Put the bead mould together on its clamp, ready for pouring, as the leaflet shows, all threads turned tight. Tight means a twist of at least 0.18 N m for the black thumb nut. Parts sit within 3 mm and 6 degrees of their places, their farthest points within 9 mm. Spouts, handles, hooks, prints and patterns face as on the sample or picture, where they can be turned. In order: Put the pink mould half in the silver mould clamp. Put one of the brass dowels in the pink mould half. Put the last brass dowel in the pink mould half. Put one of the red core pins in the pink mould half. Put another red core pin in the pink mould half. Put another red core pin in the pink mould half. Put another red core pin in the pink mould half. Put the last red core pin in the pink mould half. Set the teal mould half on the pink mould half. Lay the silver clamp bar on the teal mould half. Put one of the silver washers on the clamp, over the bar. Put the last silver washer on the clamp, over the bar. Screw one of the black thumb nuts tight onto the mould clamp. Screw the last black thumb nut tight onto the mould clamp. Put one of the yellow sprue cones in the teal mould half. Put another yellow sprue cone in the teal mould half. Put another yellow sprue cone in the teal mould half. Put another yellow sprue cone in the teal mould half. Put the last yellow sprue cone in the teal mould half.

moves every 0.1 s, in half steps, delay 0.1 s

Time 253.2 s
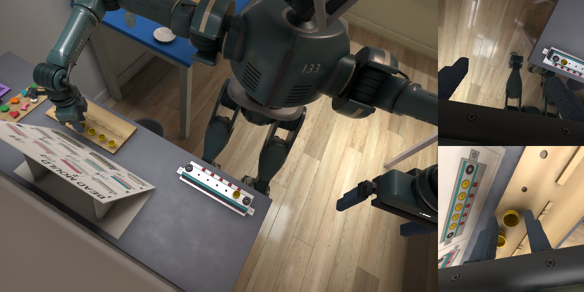C560 R410684365500600501480499598035e433609434 L584605278500600499406500534110e649575305

hold
hold
R500500500500500500484
hold
hold
hold
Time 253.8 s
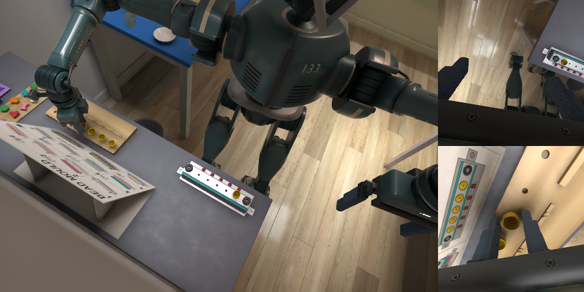C560 R410685365500600501480499598022e433609434 L584605278500600499406500534110e649575305

hold
hold
R500484500
R501466498
R501442498
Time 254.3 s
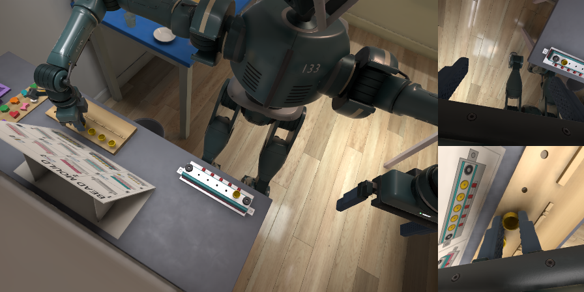C560 R410682365500600501480499598021e433609434 L584605278500600499406500534110e649575305

R506426499
R520420491
R540428483
R566456471
R587484461500502500500
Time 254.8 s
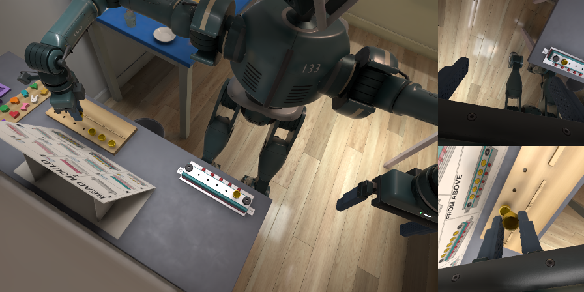C560 R418665362499600500481500598021e434608435 L584605278500600499406500534110e649575305

R599500457
R600502455
R600502455501502498500
R599500457e482498443
R599500457498502499500e483490434 Le503498499
